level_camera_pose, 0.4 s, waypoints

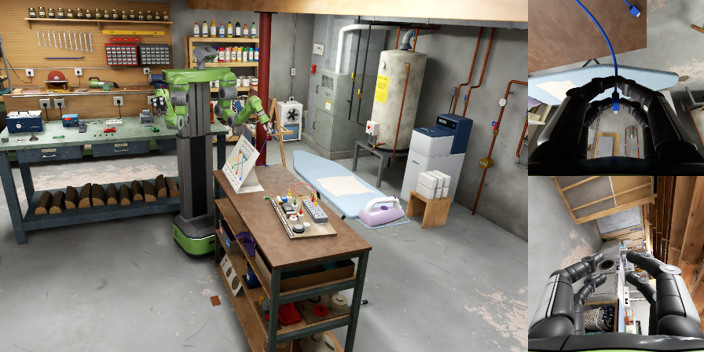R -564 523 2134, 19 11 -98, -20 -97 -14, 30, tips 18 -23 147, 18 23 147, -18 23 147, -18 -23 147. L 80 810 2708, 49 87 -2, -5 5 100, 0, tips 19 3 146, 18 -6 146, -18 -10 146, -18 11 146. Base. Camera 1091, 1 39 92, 100 -4 0
R359631783519511402480403486030t500500500i500500500m500500500r500500500 L520703927549587498495505600000t500500500i500500500m500500500r500500500 B500500500

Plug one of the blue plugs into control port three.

L521684929569571513519465592000t500470479i500542468m500541470r500459471
